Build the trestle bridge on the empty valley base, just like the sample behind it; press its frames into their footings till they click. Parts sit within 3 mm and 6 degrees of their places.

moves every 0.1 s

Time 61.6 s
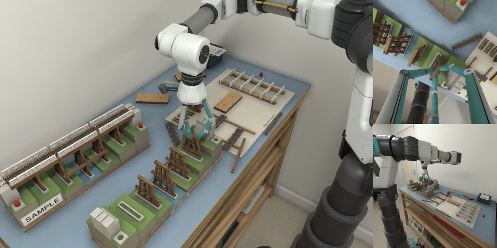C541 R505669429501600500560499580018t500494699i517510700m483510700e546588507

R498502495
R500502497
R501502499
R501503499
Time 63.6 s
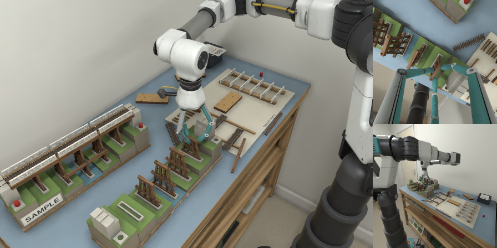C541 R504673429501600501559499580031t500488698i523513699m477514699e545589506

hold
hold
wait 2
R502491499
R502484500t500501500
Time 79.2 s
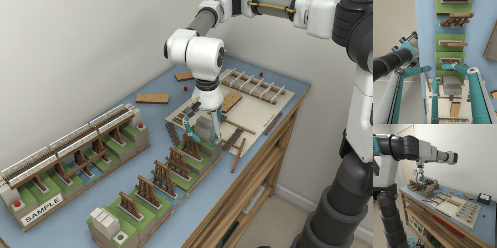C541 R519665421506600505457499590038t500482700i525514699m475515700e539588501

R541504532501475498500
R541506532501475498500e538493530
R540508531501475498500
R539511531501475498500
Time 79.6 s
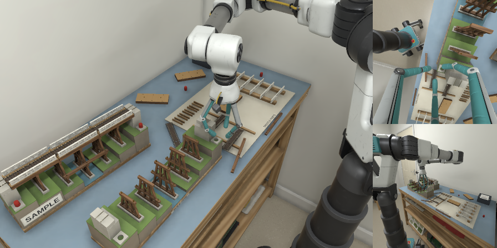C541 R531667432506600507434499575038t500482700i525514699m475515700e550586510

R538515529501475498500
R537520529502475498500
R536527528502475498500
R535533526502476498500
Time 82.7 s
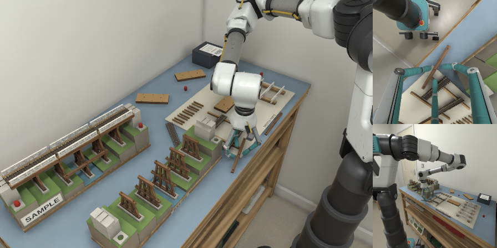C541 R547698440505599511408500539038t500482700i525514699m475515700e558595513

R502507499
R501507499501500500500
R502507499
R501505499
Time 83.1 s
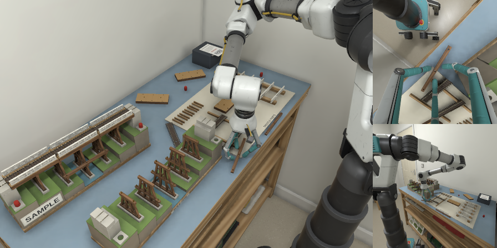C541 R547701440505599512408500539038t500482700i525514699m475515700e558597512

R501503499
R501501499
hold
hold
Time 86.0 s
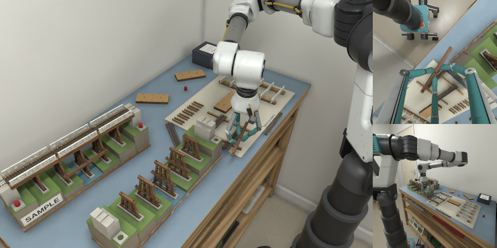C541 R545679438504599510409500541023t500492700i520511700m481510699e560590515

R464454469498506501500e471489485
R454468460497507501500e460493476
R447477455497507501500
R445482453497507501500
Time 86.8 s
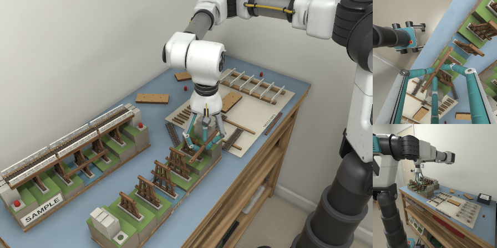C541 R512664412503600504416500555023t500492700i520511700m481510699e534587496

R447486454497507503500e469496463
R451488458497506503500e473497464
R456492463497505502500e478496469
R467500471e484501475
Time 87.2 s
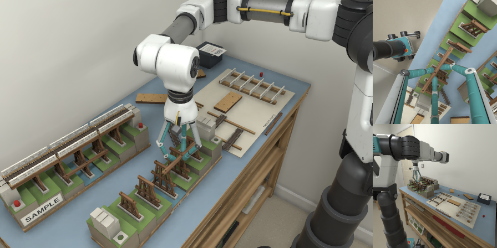C541 R496661399501600501420500560023t500492700i520511700m481510699e524586483

R478508480
R488515488
R495519495
R499521498500500501500
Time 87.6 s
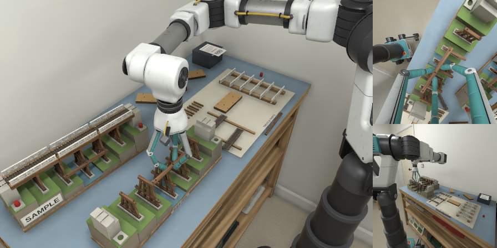C541 R492666395501600500421501561023t500492700i520511700m481510699e521588478

R501523499
R501523499500500501500
R502524499
R501524499
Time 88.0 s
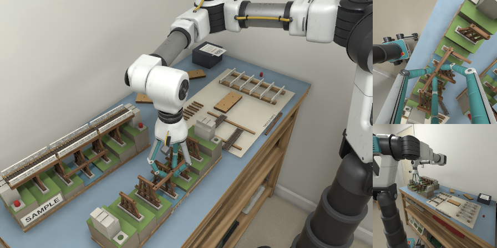C541 R491673395500600500421500561023t500492700i520511700m481510699e521592478

R501524499
R501522499
R501517499
R502511499
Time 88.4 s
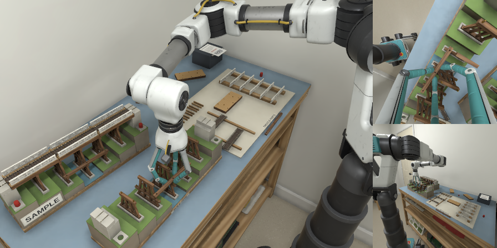C541 R491680395500600500420500561023t500492700i520511700m481510699e522595477

R502506499
hold
hold
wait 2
R501501499
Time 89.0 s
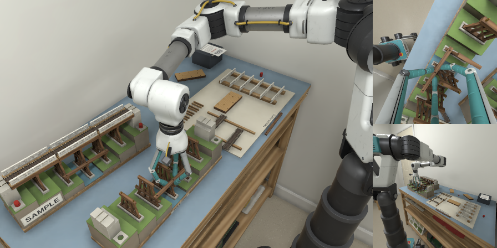C541 R491682395500600500421500561023t500492700i520511700m481510699e522596477

R502503499500499500500
R502505498500498500500
R502505498
hold
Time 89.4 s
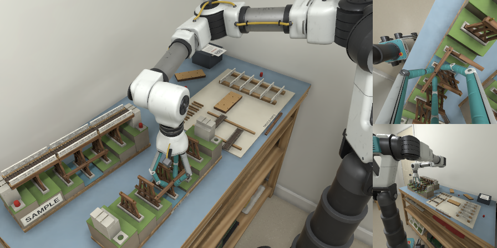C541 R492683395500600500420500560023t500492700i520511700m481510699e522597477

R501502499
R501502499
hold
R501502499
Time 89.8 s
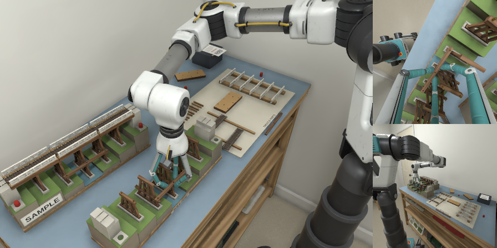C541 R492684395500600500419500559023t500492700i520511700m481511699e522597477

R501502499
R502504499
hold
hold
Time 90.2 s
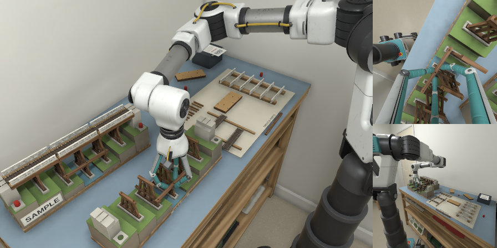C541 R492685395500600500419500559022t500492700i520511700m482511699e522598477

R501499499
hold
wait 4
R501499500t500496500i504502500m496502500
Rt500497499i505503500
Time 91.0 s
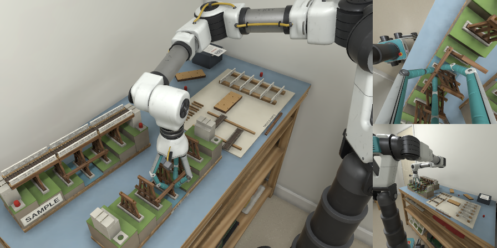C541 R492685395500600500419500559026t500491700i522512700m480512699e522598477

hold
R501499499t500497499i503502500m495503500
Rt500495500i501500500m497502500
Rt500495500i500500499
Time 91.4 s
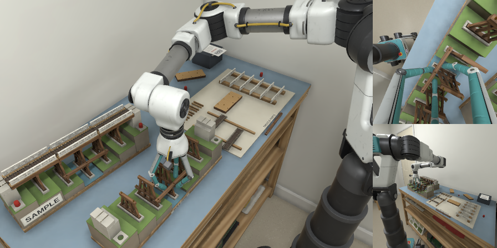C541 R492685395500600500419500559036t500486699i526514700m475514699e522598477

Rt500495501i499500500
hold
hold
R501491499t500481487i507504485m493504485
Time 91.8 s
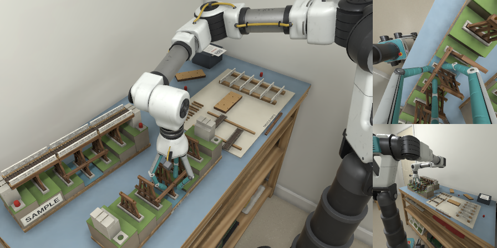C541 R492685395500600500419500559038t500482700i525515699m475514699e522598477

R501482499t500487470i502501470m498501471
R501470499t500492471i500500471m500500472
R502461500t500505482i495497483m505497483
R503450502t500510495i492495495m508496495
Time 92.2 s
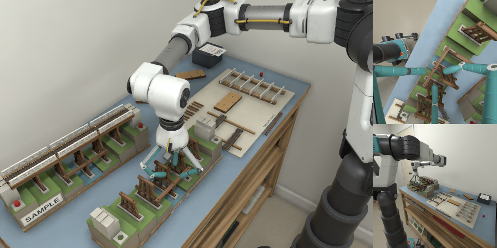C541 R492676395500600500419500559042t500472668i523514668m476513668e522594477

R506444507500503500500t500510499i495497499m505497499
R513448518500509500500t500505500i495497500m504497500
R522458529500515500500t500502499i497499499m502498499
R526473535501521500500t500505497i492496497m508496497
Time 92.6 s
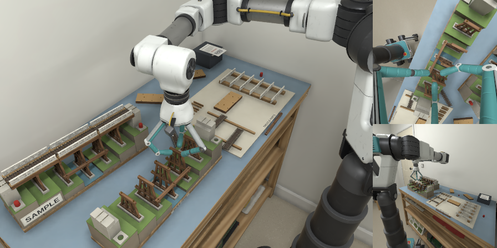C541 R496661401500600500426500567027t500481667i517510667m482510667e524587483

R526485536501523500500t500501499i499499499m501500499
R524494533501525499500t500504498i496497498m504498498
R523498531500525499500t500498502i503501502m498501502
R523499531500525499500
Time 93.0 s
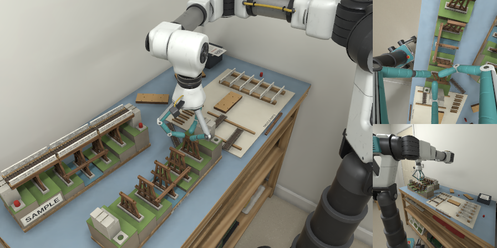C541 R503659412500600500446500584021t500483666i515508666m485509666e532586494

R523499531500525500500
R523499531500525500500
R522499531500525500500
R522499531500524500500
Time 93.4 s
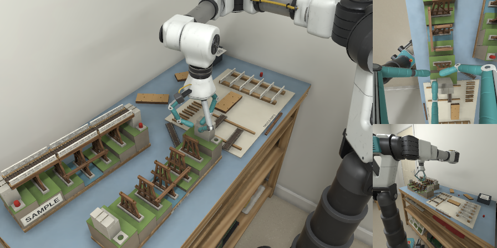C541 R510659422499600500471500596024t500482668i516509668m484509667e542586503

R522499531500524500500
R523499530500525500500
R523498530501525500500
R523498531501525499500
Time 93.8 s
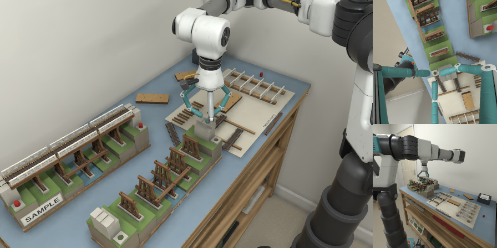C541 R517659432499600500498500600024t500482668i516509668m484509667e553585512

R523499531501525499500
R523500531500525499500
R522502531500525500500
R522504530500524500500
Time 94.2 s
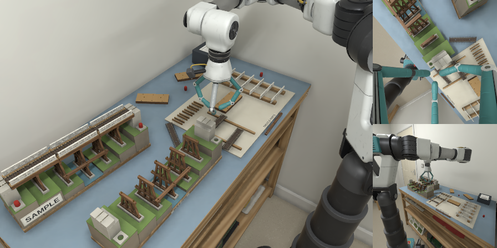C541 R524659442500600500526500597024t500482668i516509668m484509667e566583518

R521506530500524500500
R522509529500525500500
R521512528500525500500
R521515527500525500500
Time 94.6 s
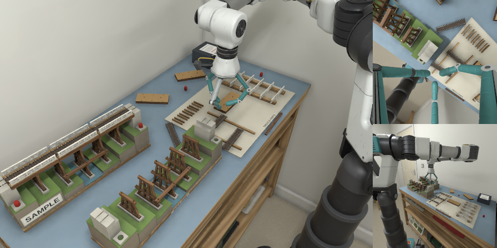C541 R530662452499600500551501586024t500482668i516509668m484509667e580581523

R520518527500525500500
R519520526501525500500
R518520526500525500500
R518520525500524500500
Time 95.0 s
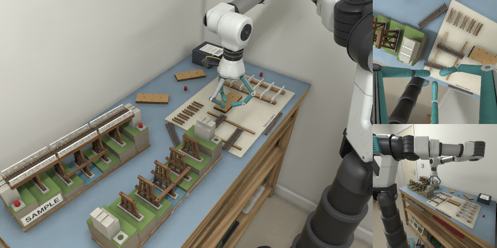C541 R536669461500600500572500569024t500482668i516509668m484509667e592578526

R519521525500524500500
R519521525500525500500e536492503
R519521525501525500500e534493502
R518521525501525500500
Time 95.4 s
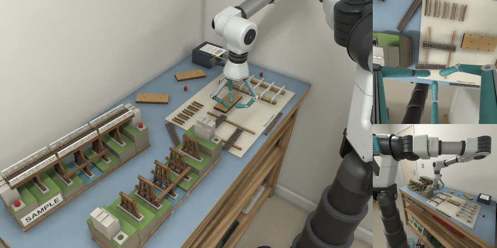C541 R542676469500600500588500547024t500482668i516509668m484509667e602576527

R518521525500525500500
R518521525500525500500
R519521525500525500500
R519521525500525500500
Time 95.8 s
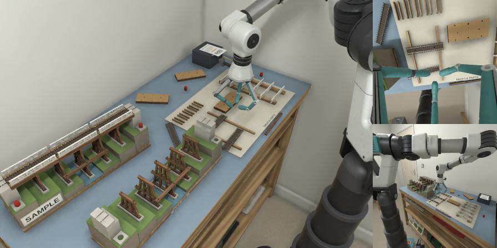C541 R547683477500600500598500522024t500482668i516509668m484509667e610574526

R520521524500525500500
R522521522500525500500
R525520518500524500500e524493497
R528520513501524500500e521495497
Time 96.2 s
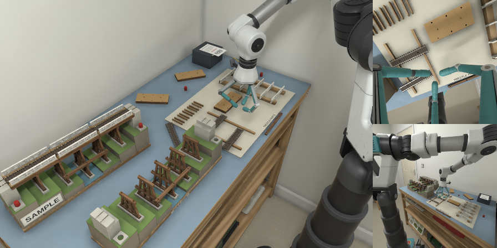C541 R554690484500600500600500494024t500481668i516509668m484509667e617571526

R530519508501525500500e521496497
R532518501500525501500
R534516496500525500500
R536515491500524500500
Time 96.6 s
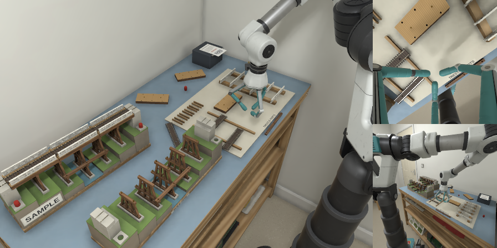C541 R564696485499600500595500467024t500481668i516509668m484509667e623570524

R538514488500524500500
R540515485500522500500
R543516484500519500500e515499496
R540517484500514500500e511502497
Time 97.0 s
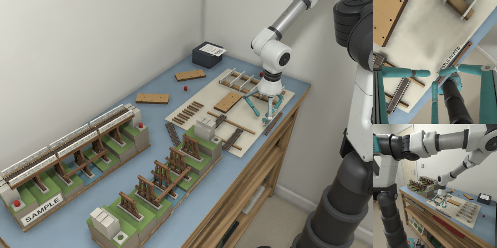C541 R577701481499600500584501446024t500481668i516509668m484509667e627569523

R535518486500509500500e507505498
R524517490
R514515494
R506510497
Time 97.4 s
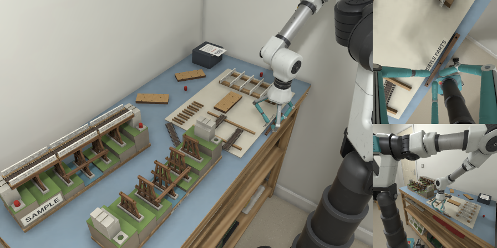C541 R584707478499600500581501441025t500481668i516509668m484509667e629570523

hold
hold
R500500498
hold
hold
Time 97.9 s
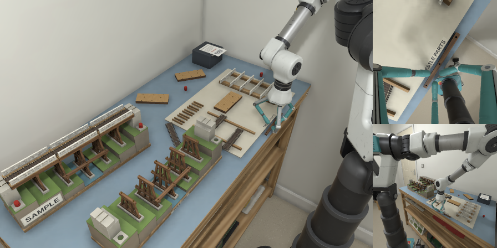C541 R585708478499600500581501442025t500481668i516509668m484509667e627571524

hold
hold
hold
R499500499
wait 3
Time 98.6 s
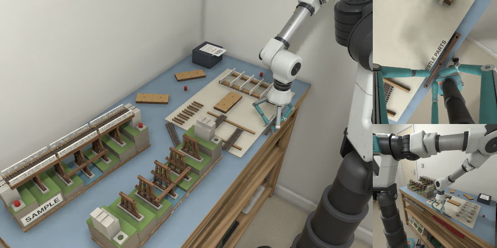C541 R584708478499600500581500442025t500481668i516509668m484509667e627571524

hold
R500500497t500501499i498499499m501499499
R501502496t500505497i494497497m505497497
R502504495500500499500t500501499i498499499m502499499
R502505496t500504498i495497498m505497498
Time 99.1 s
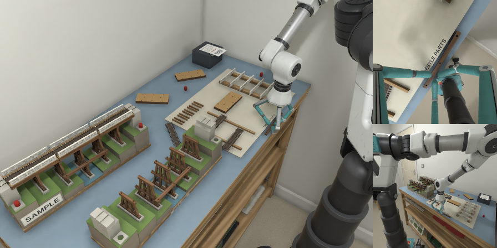C541 R585709478500600500581500441018t500484666i513507666m487507666e626572524

R502505497t500499502i502501502m498501502
R501504497
R500503498
R500502498
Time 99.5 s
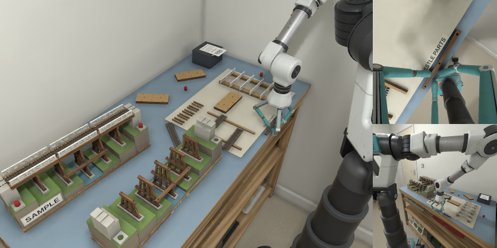C541 R585710477500600500581500441020t500484667i514508667m486508667e624573525

R500502499
hold
R500501499
R501500498500499500500
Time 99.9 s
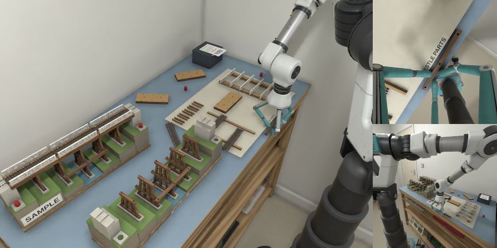C541 R585711477500600500581500442020t500485667i514508667m486508667e623573525

R502500498500497500500t500499501
R503500497500496500500
R503500497500495500500
R503500497500495500500t500499501
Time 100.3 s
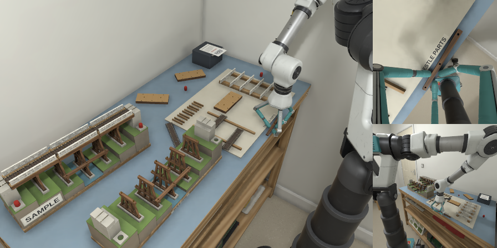C541 R586711477500600500584500445020t500484668i514508667m486508667e623573525

R503500497500495500500
R503499497500496500500
Rt500499500
R502499498
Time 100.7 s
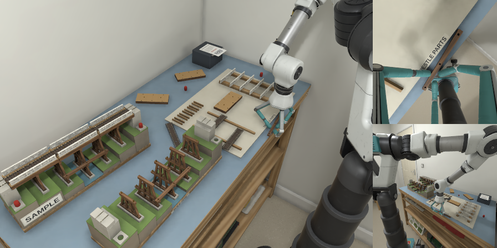C541 R586711476500600500586500449021t500483668i514508667m486508667e623573525

Rt500500499
hold
Rt500501500
hold
hold
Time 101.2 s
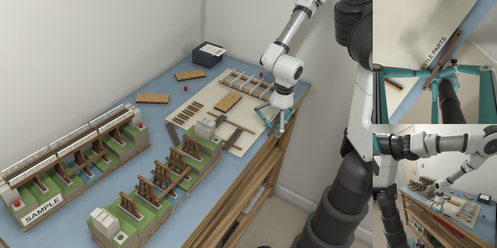C541 R587711476500600500586500449020t500484668i514508667m486508667e623573525

hold
hold
R500500499501499500500
R499500500
R498500500
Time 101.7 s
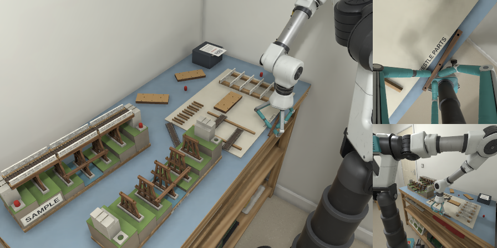C541 R586711477500600500586500449020t500484668i514508667m486508667e623573525

R498501500500499500500
hold
R500502499
hold
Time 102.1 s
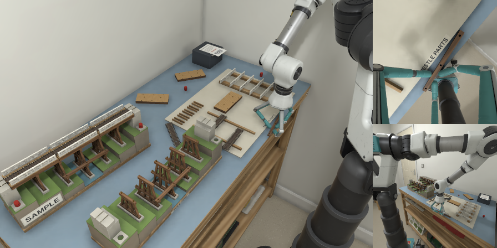C541 R586711477500600500586500450019t500485667i514508667m486508667e622573525

hold
R500501499t500498501
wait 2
Rt500503501i496498500m504498500
hold
Rt500504501i496498500m504498500
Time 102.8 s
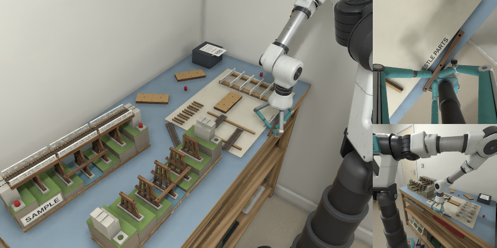C541 R586712477500600500587501450015t500487667i512507667m488507668e622573525

Rt500499501i500499500m500499500
Rt500502499i498498498m502498498
Rt500503498i496497497m504497497
hold
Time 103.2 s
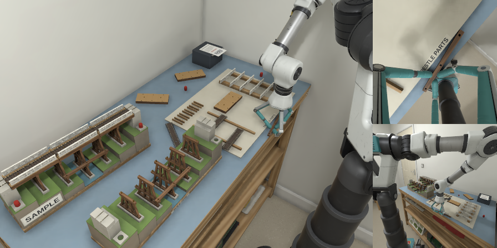C541 R586712477500600500587500450012t500487666i510507667m490507667e622573525

hold
R501497499i498497499
R500492499
R498485499m501497499
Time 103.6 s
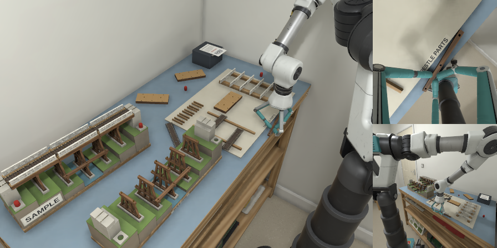C541 R586711477500600500586500450010t500487666i508506666m492506666e622573525

R494479498t500504499i498497499m502497499
R487476498
R480475498
R475477498
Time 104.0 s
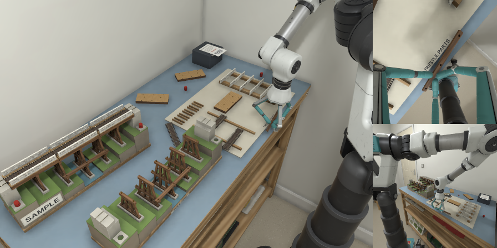C541 R583704477500600500586500450009t500488666i508506667m492506666e626570524

R475479497
R479484498e500503499
R485489498
R491493498
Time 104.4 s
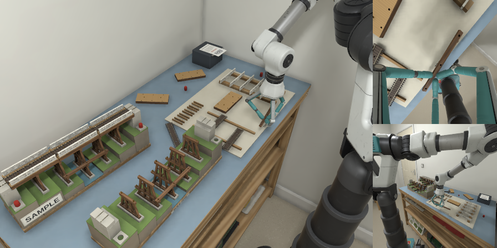C541 R576699477500600500586500450009t500488666i508506667m492506667e626570524

R496496499
hold
R499499499
hold
hold
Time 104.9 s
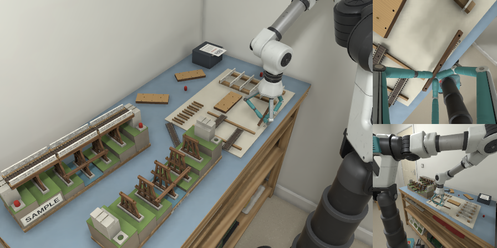C541 R574698477500600500586500450009t500488666i508506667m492506667e626570524

R500495498
R499489498
R495482495
R489477491500498499500
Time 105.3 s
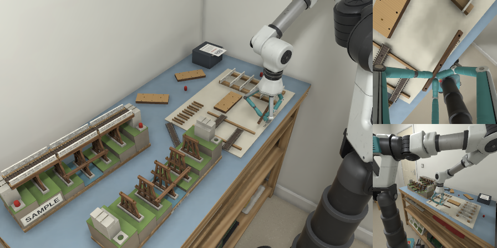C541 R574695476500600500586500450009t500488666i508506667m492506667e627570524

R480474485500493499500
R473473481499488498500
R470475480499483498500
R471477481499479497500
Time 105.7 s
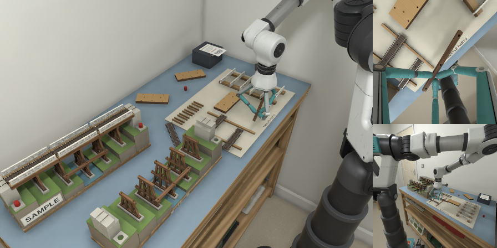C541 R566687471502600500592498461009t500488666i508506667m492506667e622571525

R473480482499476497500
R475481482499475497500
R475482483500475497500
R476482483500476497500
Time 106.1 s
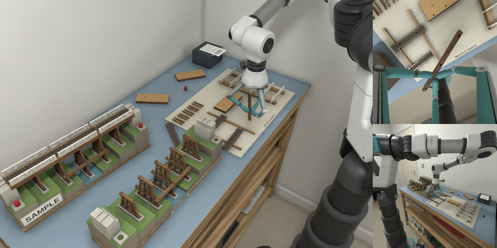C541 R558681466505600500599495488009t500488666i508506667m492506667e611574526

R476482483500476497500
R476482483500476497500
R476482483500475497500
R476481482500475497500
